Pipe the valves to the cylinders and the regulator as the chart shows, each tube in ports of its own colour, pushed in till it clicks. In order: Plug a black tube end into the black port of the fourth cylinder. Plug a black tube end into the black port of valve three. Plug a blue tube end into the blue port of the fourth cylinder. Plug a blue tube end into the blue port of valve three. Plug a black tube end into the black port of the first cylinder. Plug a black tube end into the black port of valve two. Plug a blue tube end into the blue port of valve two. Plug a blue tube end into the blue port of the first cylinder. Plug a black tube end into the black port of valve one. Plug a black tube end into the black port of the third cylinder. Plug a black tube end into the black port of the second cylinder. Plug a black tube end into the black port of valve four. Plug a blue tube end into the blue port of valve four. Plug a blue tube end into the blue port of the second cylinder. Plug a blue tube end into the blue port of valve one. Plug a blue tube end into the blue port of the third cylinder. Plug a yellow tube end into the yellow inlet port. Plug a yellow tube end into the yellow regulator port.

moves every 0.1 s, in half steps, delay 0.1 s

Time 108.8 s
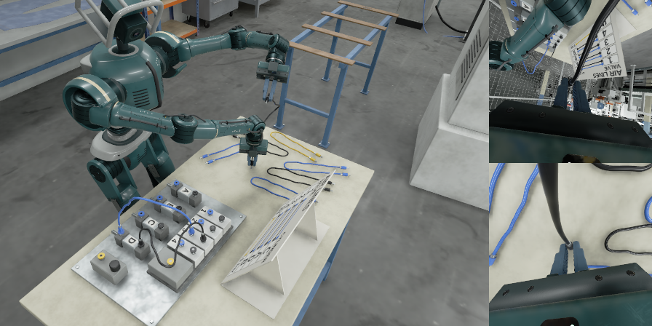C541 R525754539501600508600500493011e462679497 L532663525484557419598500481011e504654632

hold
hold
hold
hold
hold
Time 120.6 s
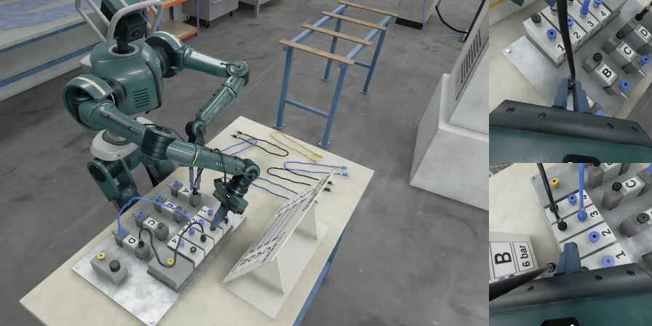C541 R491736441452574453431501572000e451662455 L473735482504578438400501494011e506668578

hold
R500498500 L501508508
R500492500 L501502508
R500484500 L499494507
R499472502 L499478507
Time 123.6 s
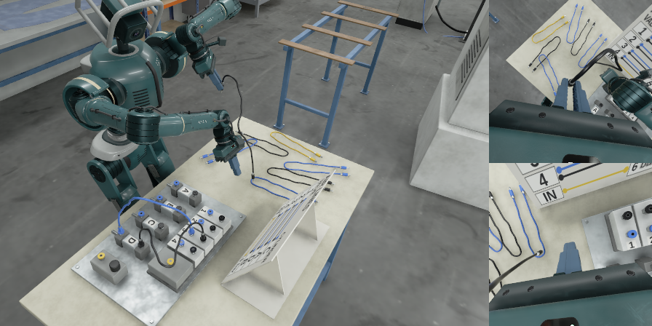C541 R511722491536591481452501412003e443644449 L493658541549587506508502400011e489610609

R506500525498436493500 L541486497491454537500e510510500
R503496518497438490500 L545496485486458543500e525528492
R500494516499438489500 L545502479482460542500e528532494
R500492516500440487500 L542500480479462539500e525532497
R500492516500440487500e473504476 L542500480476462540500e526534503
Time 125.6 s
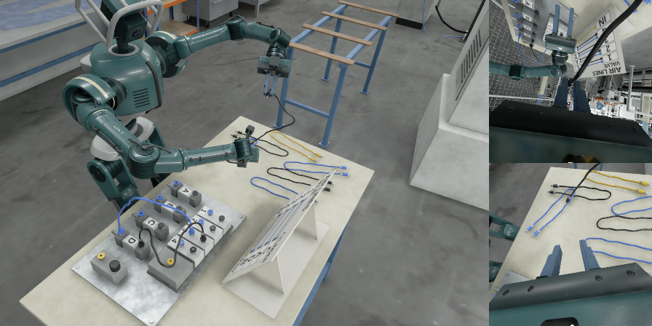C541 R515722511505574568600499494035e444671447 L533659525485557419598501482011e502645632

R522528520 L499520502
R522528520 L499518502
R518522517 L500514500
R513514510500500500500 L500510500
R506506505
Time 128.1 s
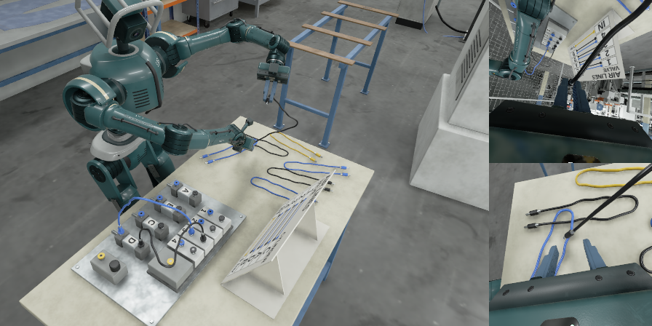C541 R519748561527576559591500459048e460674477 L533664526485558420598501482011e503647633

R502504507
R506508515499500502500
R511514524
R513518528
R510516526
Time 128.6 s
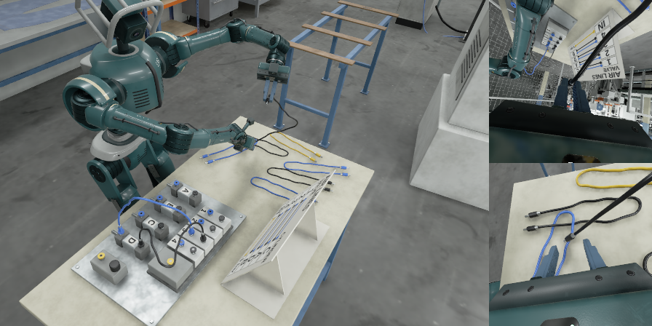C541 R520750565527576559591500459048e461678482 L533664526485558420598501482011e503647633

R508510519500500500500
R504506508
hold
R501500498
R501500498500500500460
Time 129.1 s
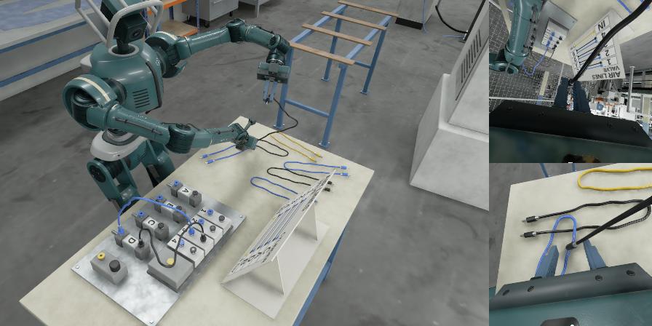C541 R521752569526576559591500459048e461680485 L533664526485558420598501482011e503647632

R500500500500500500460
R500500500500500500460
R500500500500500500463
hold
hold
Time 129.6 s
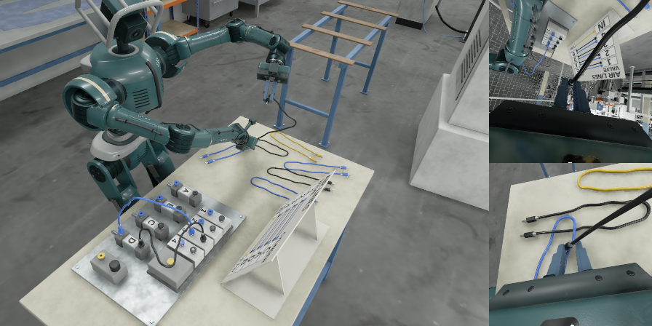C541 R521752569526576559591501459017e461680485 L533663526485558420598501482011e503646633

hold
hold
hold
hold
hold
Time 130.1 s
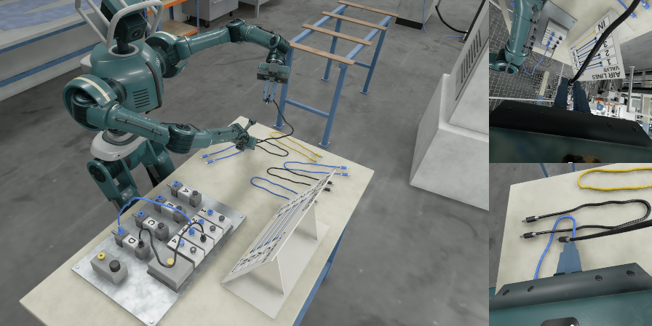C541 R521752569526576559591500459000e461680485 L533664526485558420598501482011e503647633

hold
hold
hold
hold
hold
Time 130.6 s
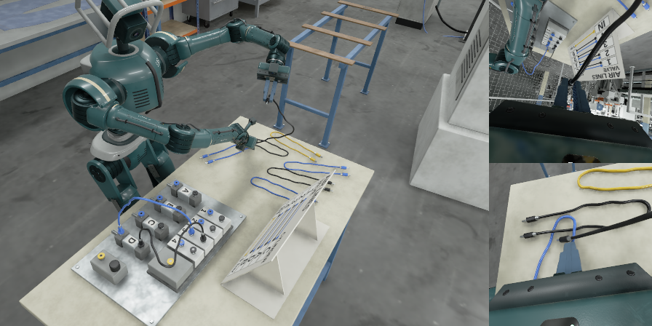C541 R521752569526576559591500459000e461680485 L533664526485558420598501482011e503647633

hold
hold
hold
hold
hold
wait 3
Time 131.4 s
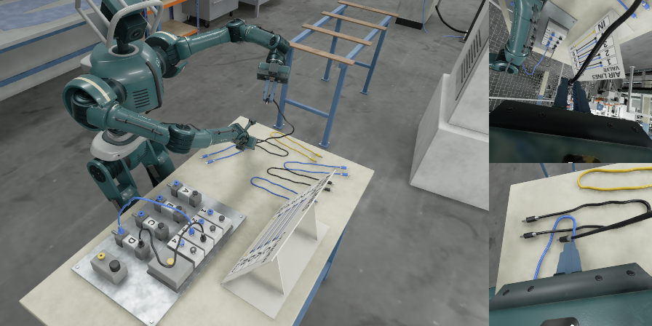C541 R522752569526576559591500459000e461680485 L533664526485558420598501482011e503647633

hold
hold
hold
hold
hold
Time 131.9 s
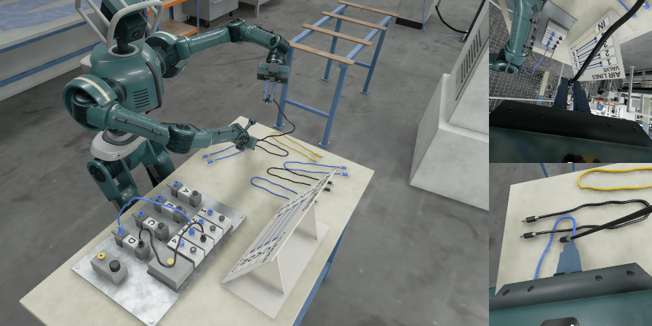C541 R522752569526576559591500459000e461680485 L533664526485558420598501482011e503647633

hold
hold
R496494492 L498494503
R492488481 L495488506
R486478466 L491478511
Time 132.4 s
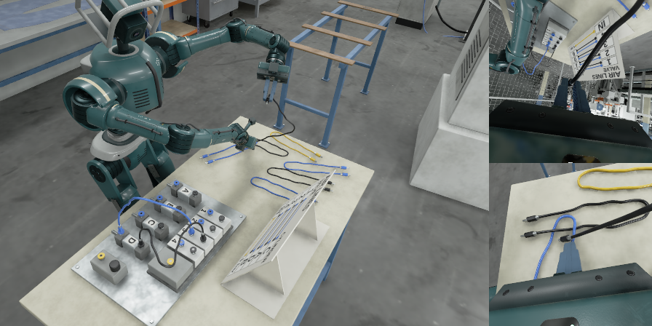C541 R521751567526576559591500459000e461678483 L532662526485557420598501482011e502646633

R479470455500500500535e493458448 L488472516
R475464444 L487464520
R471464433 L484458523
R467464423500502500500 L482454526500500500500
R466464414501504498500e466458421 L482448526
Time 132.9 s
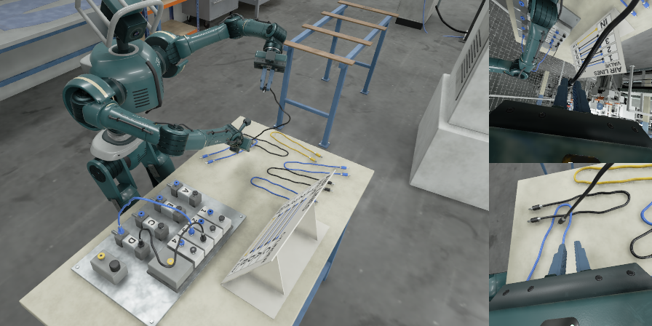C541 R514742550527576559591500458025e456668465 L529653532485557419598500482011e500643638

R465466416e460460422 L480448528
R466468417502504501500 L480450528
R466466417 L482450526
R466466414500502500500 L480450525
R467466413501504498500e431484429 L481450523
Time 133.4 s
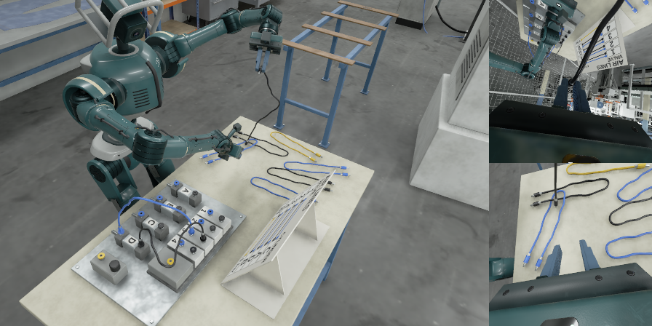C541 R505733528530576558589500455035e442660445 L523639539485557419598500482011e496639641

R467468420e434484442 L483454518501498498500
R474476436500502500500 L487470497504496498500e493478492
R480482451 L492484478506494499500
R487484462500502500500 L497492462507494501500
R487490469 L501502454508492499500
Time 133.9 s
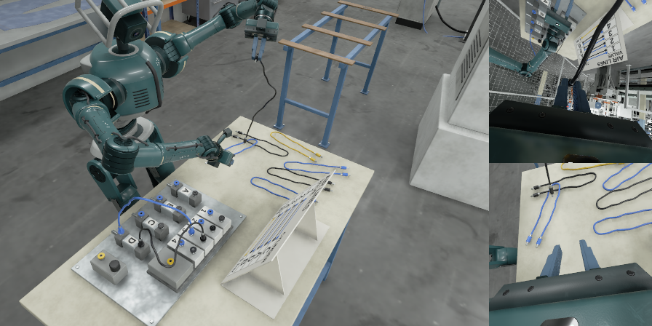C541 R498726511532575558588500452035e428657433 L520632537488560421599501486011e495634639

R490488471 L500502452510490497500
R490488471 L499500450508490499500
R488488473500502500500 L499502450508490499500
R488490473 L500502452508492499500
R490488471 L500502452508492499500
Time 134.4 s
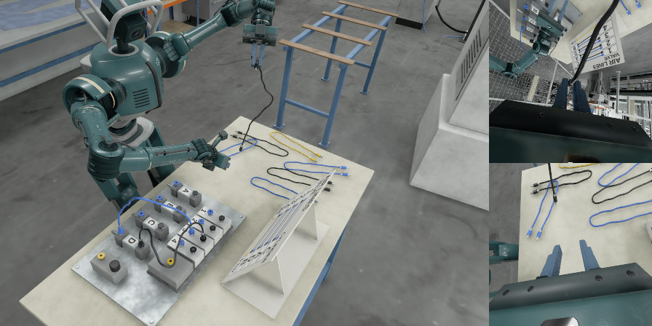C541 R495723504533575558587500451035e420657429 L520632524495567426600501494011e497627627

R490490471 L499502453508490499500
R490492474503502500500 L499504456508490499500e497474459
R492494481 L503510461506492499500e496478463
R499498494500500500500 L506524474503496500500
R507506508 L510540487503498500500
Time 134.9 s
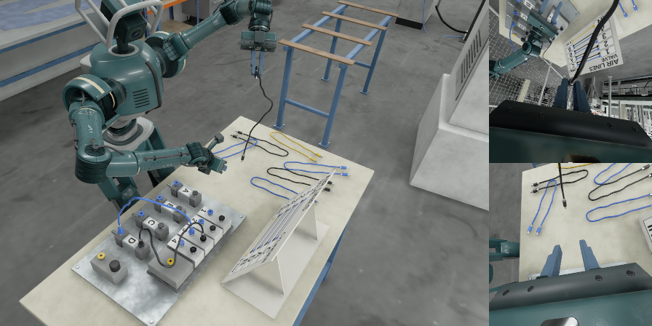C541 R493721498533574558587500450035e415658427 L520635513501571430600500501011e497622618

R513512518 L513550500
R514514524 L513552506
R514514527e532494515 L512554507
R514516527e532496515 L512556507
R516516528 L514558508
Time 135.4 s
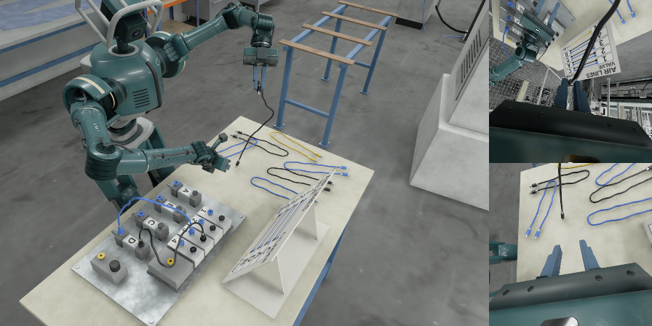C541 R497725504533575558587500451035e422658430 L524649513501572431600500502011e500628621

R516516528 L515560507
R516516525 L513558506
R514514524 L512552507
R511512519 L509540505
R506508512 L506526502
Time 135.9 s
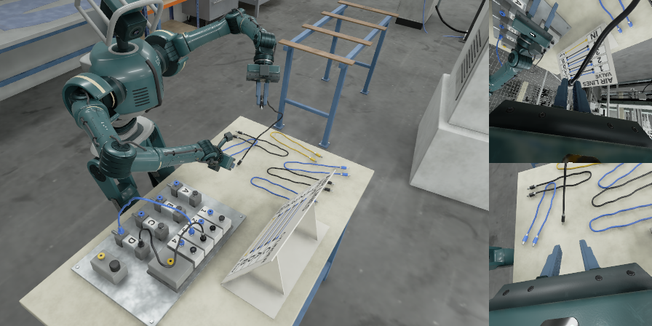C541 R500729511533575558587500451035e429660434 L527663515501572431600500501011e502634623

R503502505 L502512501
hold
hold
L502500501
hold
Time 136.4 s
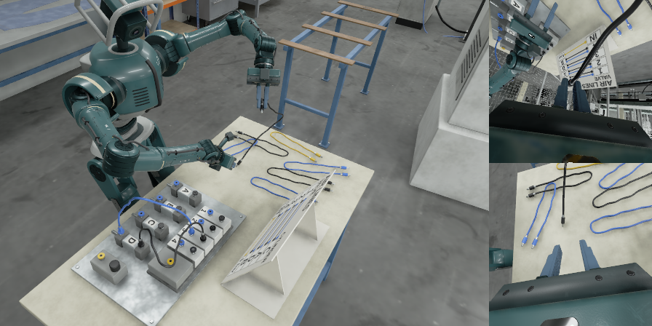C541 R501729512533575558587500451035e430660434 L528665515501572431600500501011e503635624

L500500500
hold
hold
hold
hold
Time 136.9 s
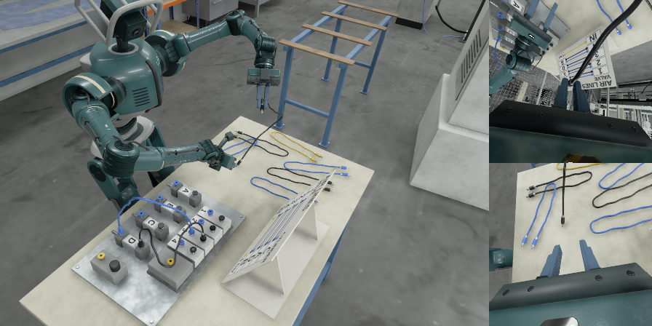C541 R501729512533575558587500451035e430660434 L528665515501572431600500502011e503635624

R500502510492502504500
R503506522481504511500
R506512541467508522500
R510520554455510531500
R514532560453510529500
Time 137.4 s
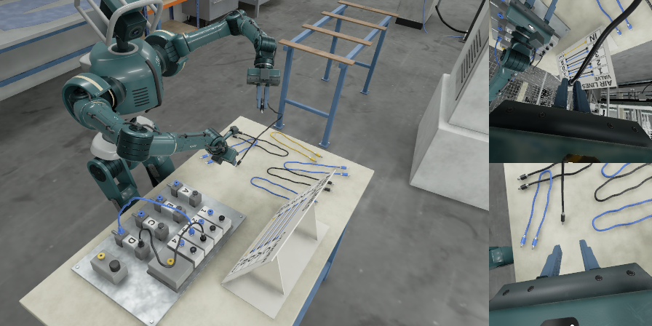C541 R502732519524589538584501446035e444649448 L528665515501572431600500502011e503635624

R518542558460510524500e581484626
R520550555467508522500e568512623
R522554556472506519500e554532618
R520554549478504515500
R518548542484504510500e526554577
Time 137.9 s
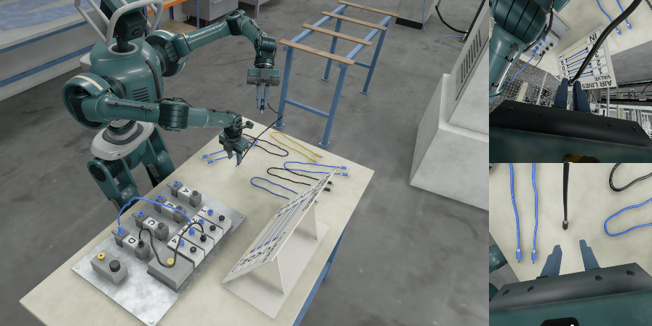C541 R508745534506599509581500441035e461653480 L528665515501572431600500502011e503635624

R515542530491502505500e515560548
R514536521
R511528512
R507516508501500498465
Re502512501
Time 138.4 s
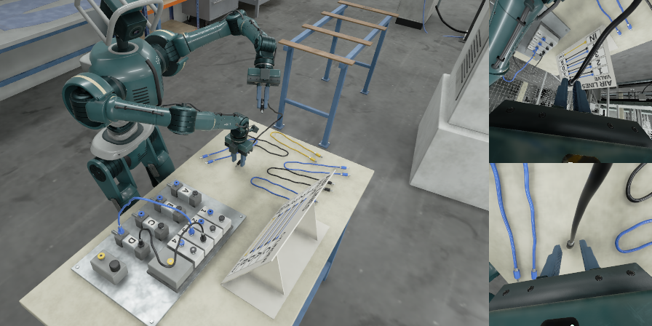C541 R511753539504600504580500440030e463663488 L528665515501572431600500502011e503635624

R500502500500500500500
hold
hold
hold
hold
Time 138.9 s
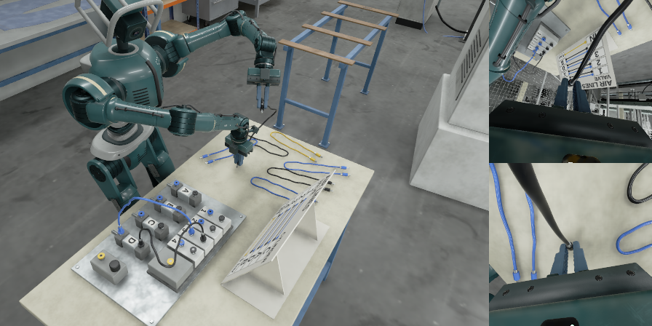C541 R511753539503600504580500440011e463664488 L528665515501572431600500502011e503635624

hold
hold
hold
hold
R500488500 L494504498504510501500
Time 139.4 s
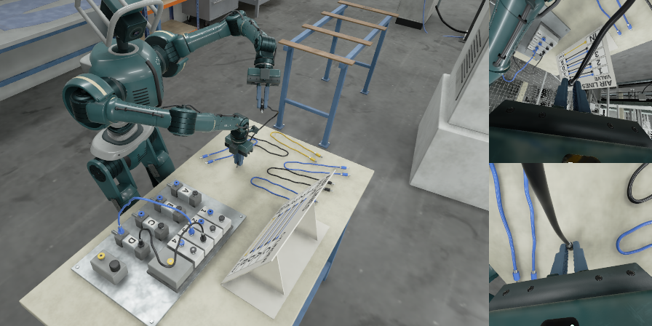C541 R511753539503600504580500440011e463664488 L528665515501572431600500502011e503635624

R500476500 L488508496508524499500
R500460497 L479514494514544498500
R497448490501498498500 L475516493518562497500
R493446474505490497500 L482512501521574493500e514506424
R487454456508482496500 L493506512520582491500e508500417
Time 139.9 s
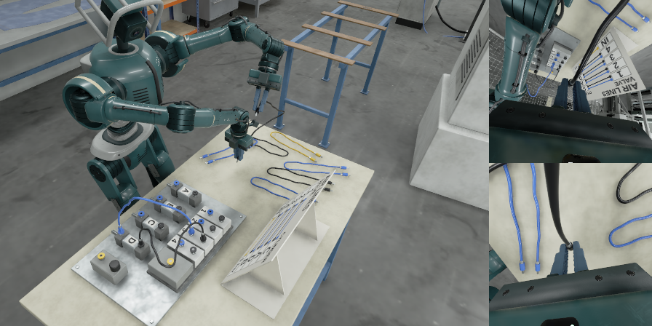C541 R510743537505600506582500442011e462657482 L523668515476581447591500458011e506638611

R484462443509478495500 L501500521517582488500e502496414
R482470437511476493500 L507498526514580486500e495494419
R481470434512476494500 L510494529511578483500e492492427
R480472435512476494500 L512494527509576482500e488488432
R482472437512476494500 L512496527508578481500e485488442
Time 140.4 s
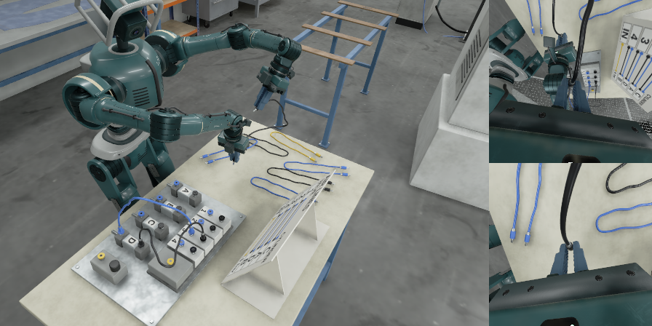C541 R505734520508598518592500461011e453652460 L525667521461590483539499408011e505636590

R483472435511476496500 L510496529505578481500e487488459
R481472434512476497500 L510494529502576481500e489486478
R480472435512476497500 L512494527498578480500e491478493
R480472433512474497500 L510496526495580481500e490472513
R479470430514474498500 L506500525493582479500e491464531
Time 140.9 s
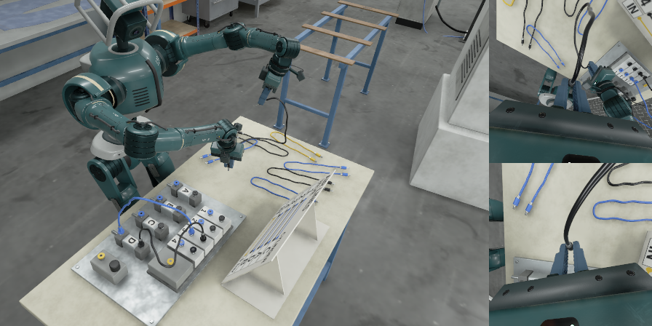C541 R500726502506595531599500483011e439653442 L527666528476597508467499406011e502632586

R481470434514474498500 L488510511488580480500e497472546
R483474438511476499500 L466522491482576481500e503486548
R483476438511478499500 L443536472479574481500
R483474441513478500500 L428546458475572483500
R482474439512478502500 L419552451472572488500
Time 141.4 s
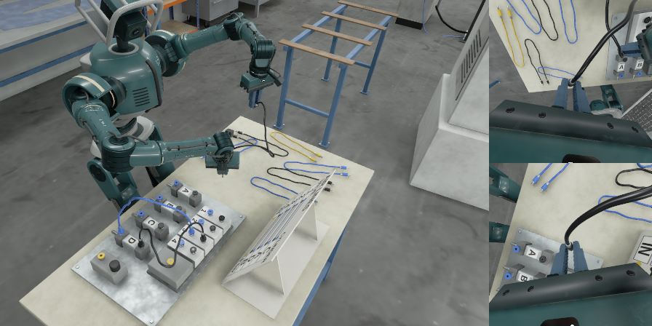C541 R495719485498590543600499505011e428656433 L517674525500600501413500451011e503629597

R483476441512476502500e483502489 L417552449469572491500
R483476441512476502500e486500492 L419552451468570495500
R483474441512478502500e488500493 L418552452467570499500
R483476441510478503500 L417552449468572505500
R483474441510478503500 L417552449468572508500
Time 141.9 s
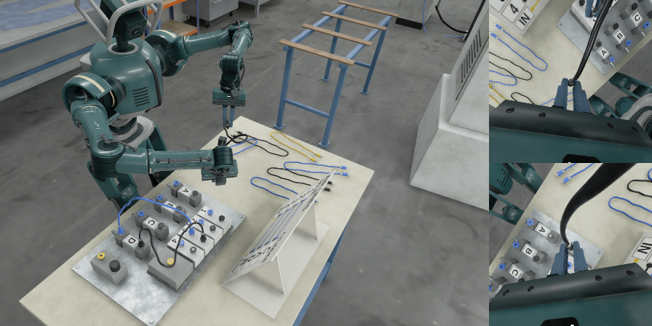C541 R490712469487585551597499526011e423657430 L495688511495596473401500516011e507640600

R483474438512476504500 L414554447467576512500
R482474437512476504500 L413556446469578516500
R482476439511476506500 L416554448473574522500
R484478443509478505500 L424548454475566521500
R490482458506484505500 L443536465482550516500
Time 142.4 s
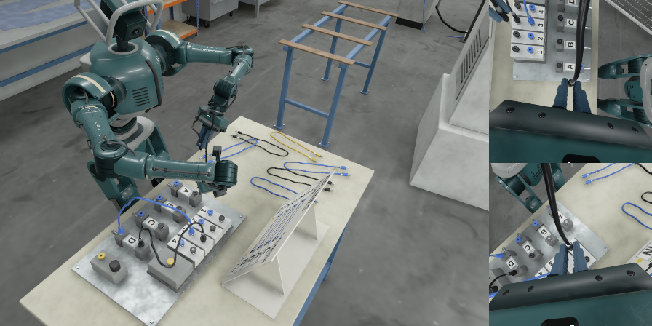C541 R485705453472578556589499545011e426658432 L473702498459584464433499574011e509663591

R493488474503490502500e511492509 L462522477488534511500
R494494488502494501500 L482510491495516506500
L494504498
hold
hold
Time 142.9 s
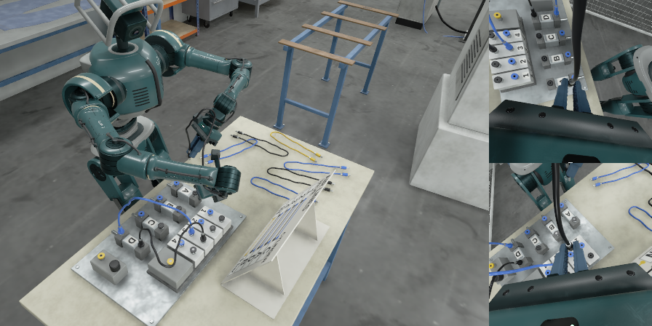C541 R484703449468577556587500550011e428657433 L468705495449579467445500584011e508669587

hold
L500500500500502500500 B501499500
B507495501
B517487503
B526481504
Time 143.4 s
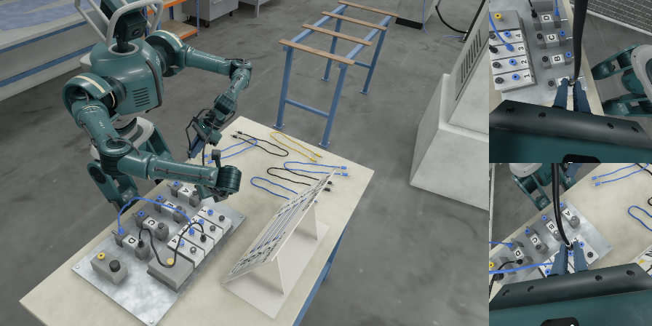C541 R486703447468577555586500550011e430657430 L469705492449579467446500584011e510669583

L504502495 B527481504
B519487503
hold
hold
hold
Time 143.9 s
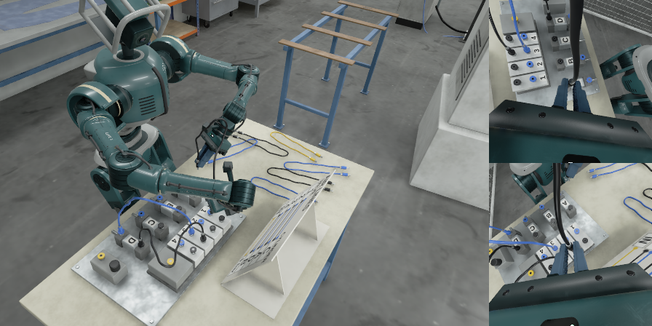C541 R492703439467577555586500551011e437657422 L475705484449579467445500584011e515669576

hold
R502502497
hold
hold
hold
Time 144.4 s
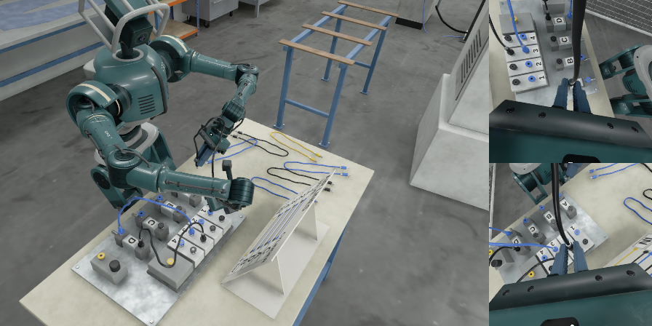C541 R492703439467577555586500551011e437657422 L475705484449579467445500584011e514669576

hold
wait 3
R499514502502500501500 L498512499
R499530504503500502500 L496530499
R498558509505500504500 L494558498
R496580512505500504500 L493578497
